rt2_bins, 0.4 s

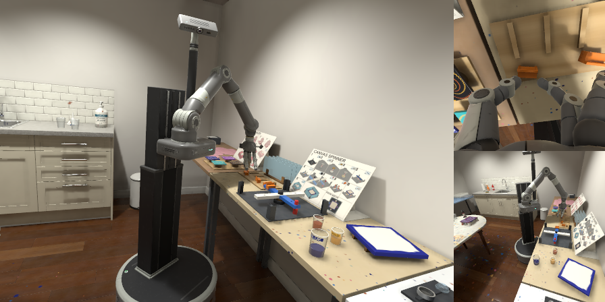R 187 508 75, 1 0 -100, 67 -74 0, 31, tips 0 -28 176, 30 125 157, 0 26 178, -30 125 157. Base. Camera 961 -1026 516, -51 83 -20, 84 54 10

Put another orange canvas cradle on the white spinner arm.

0 127 127 114 126 129 128 202 128 128 128 128 128 128 128 128 128 128 128 128 128 128 128
